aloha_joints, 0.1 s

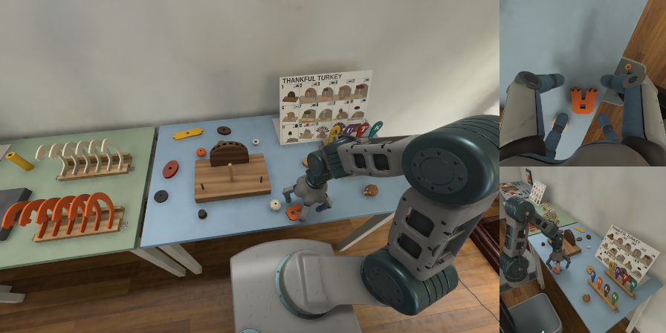R joints 97 -113 15 133 0 32 -137, 312 -87 51, 0 0 -100, -89 45 0, 91, tips 0 -56 157, 54 0 157, 0 54 157, -54 0 157. Torso joints 580. Base. Head -7 54. Camera 12 154 742, 58 -8 -81, -13 -99 0
[1.702, -1.978, 0.258, 2.322, -0.001, 0.563, -2.397, 0.57, 0.000, -0.056, 0.157, 0.054, 0.000, 0.157, 0.000, 0.054, 0.157, -0.054, 0.000, 0.157, 0.580, 0.000, 0.000, 0.000, -0.130, 0.945]

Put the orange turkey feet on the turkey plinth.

[1.701, -1.996, 0.283, 2.334, -0.001, 0.527, -2.335, 0.55, 0.000, -0.058, 0.157, 0.057, 0.000, 0.157, 0.000, 0.057, 0.157, -0.057, 0.000, 0.157, 0.580, 0.000, 0.000, 0.000, -0.130, 0.945]
